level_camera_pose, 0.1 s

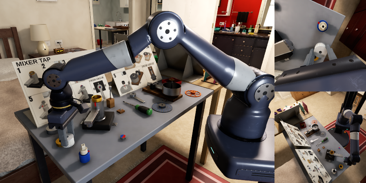R -235 406 523, 0 100 -1, -12 -1 -99, 40. Base. Camera 1271, 0 40 92, 100 -1 0
R441602381500600499488499401040 B500500500

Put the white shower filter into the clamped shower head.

R442590382500600499475499403032
